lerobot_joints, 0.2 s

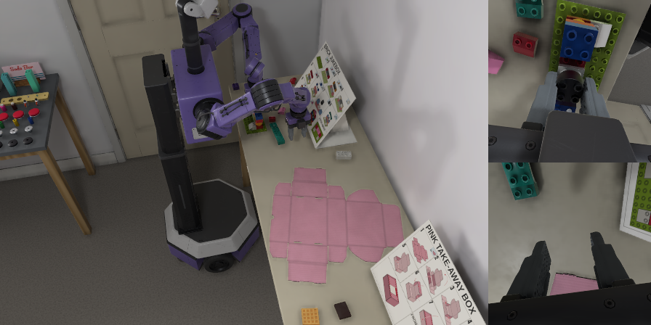R joints 141 26 30 119 110 56 -56, 428 -161 92, 0 0 -100, 100 9 0, 48. L joints 102 37 77 136 -59 -95 36, 299 67 94, 0 0 -100, -100 1 0, 30. Torso joints 682. Base. Camera 2 -1501 1479, 9 66 -74, 98 -20 -5
{"right_j1.pos": 141.4, "right_j2.pos": 26.0, "right_j3.pos": 30.0, "right_j4.pos": 119.4, "right_j5.pos": 110.5, "right_j6.pos": 56.2, "right_j7.pos": -55.9, "right_grip.pos": 51, "left_j1.pos": 102.0, "left_j2.pos": 36.7, "left_j3.pos": 77.3, "left_j4.pos": 136.1, "left_j5.pos": -58.6, "left_j6.pos": -95.1, "left_j7.pos": 36.2, "left_grip.pos": 32, "t1.pos": 682.4, "forward.pos": 0.0, "left.pos": 0.0, "turn_left.pos": 0.0}

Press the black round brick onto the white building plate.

{"right_j1.pos": 141.4, "right_j2.pos": 26.0, "right_j3.pos": 30.0, "right_j4.pos": 119.3, "right_j5.pos": 110.5, "right_j6.pos": 56.2, "right_j7.pos": -55.9, "right_grip.pos": 51, "left_j1.pos": 101.5, "left_j2.pos": 36.6, "left_j3.pos": 76.9, "left_j4.pos": 136.1, "left_j5.pos": -59.5, "left_j6.pos": -94.8, "left_j7.pos": 36.2, "left_grip.pos": 0, "t1.pos": 682.4, "forward.pos": 0.0, "left.pos": 0.0, "turn_left.pos": 0.0}
